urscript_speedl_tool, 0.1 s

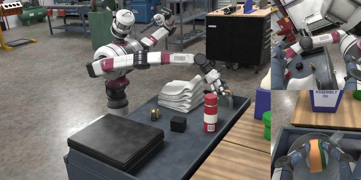R 453 664 1456, 60 74 -32, -47 0 -88, 19, tips 0 -19 146, 23 101 131, 0 17 148, -23 101 130. L 70 344 1851, -52 20 -83, -72 43 55, 126, tips 0 76 145, 23 -74 147, 0 -74 147, -23 -74 147. Camera 813, -3 39 92, 100 8 0

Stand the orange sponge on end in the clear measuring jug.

speedl(in_tool([-0.043, -0.005, 0.054, 0.00, 0.00, 0.00]), a=5) # right
rq_move(248) # right
set_thumb([0.000, 0.000, 0.000]) # right
set_index([0.000, 0.000, 0.000]) # right
set_middle([0.000, 0.000, 0.000]) # right
set_ring([0.000, 0.000, 0.000]) # right
speedl(in_tool([0.000, 0.000, 0.000, 0.00, 0.00, 0.00]), a=5) # left
rq_move(0) # left
set_thumb([0.000, 0.000, 0.000]) # left
set_index([0.000, 0.000, 0.000]) # left
set_middle([0.000, 0.000, 0.000]) # left
set_ring([0.000, 0.000, 0.000]) # left
